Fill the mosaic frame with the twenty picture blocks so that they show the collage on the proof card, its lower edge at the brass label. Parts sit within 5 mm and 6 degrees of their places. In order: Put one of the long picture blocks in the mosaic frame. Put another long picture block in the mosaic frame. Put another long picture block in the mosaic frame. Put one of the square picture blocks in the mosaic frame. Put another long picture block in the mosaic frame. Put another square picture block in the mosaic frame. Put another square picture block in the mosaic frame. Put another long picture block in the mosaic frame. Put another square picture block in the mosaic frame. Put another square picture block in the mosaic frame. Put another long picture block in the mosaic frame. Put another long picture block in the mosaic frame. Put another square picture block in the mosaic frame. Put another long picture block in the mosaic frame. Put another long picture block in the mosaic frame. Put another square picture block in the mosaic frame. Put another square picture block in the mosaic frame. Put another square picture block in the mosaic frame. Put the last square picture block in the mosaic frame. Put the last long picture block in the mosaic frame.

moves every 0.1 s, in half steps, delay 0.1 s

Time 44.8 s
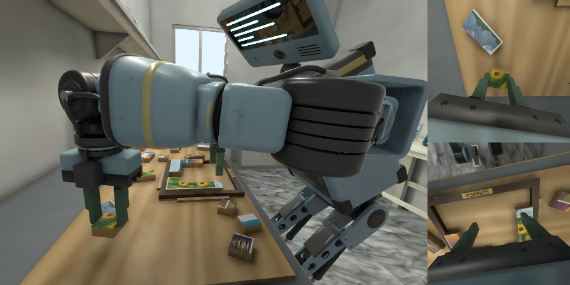C515 R508564397500600499521499402091e494499469 L460563327500600500599500485038e533513302

R499496625500488498500 L552494613500570500500
R499498625502488499500 L551496615502572499500
R499504625502488499500e517498627 L553502615500572498500
R499504625502486500500 L553502615500572500500e476498525
R499504625502486500500 L553502615500570500500e469492536
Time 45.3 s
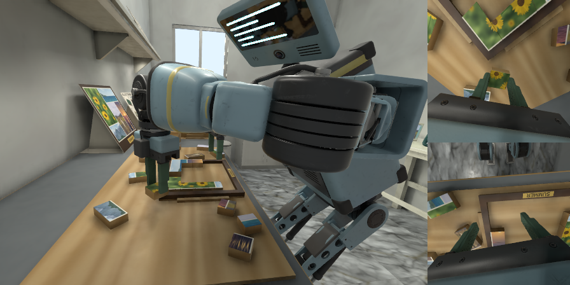C515 R507564430500600499531499405091e494498503 L474563358500600500569500427038e531512304

R500504621500488500500 L550502612502568499500
R500508607500490498500 L543510598500560498500
R499508584502492499500 L533508578500548500500
R499506557502494500500 L525506553502534500500
R500504537 L517504533502522500500
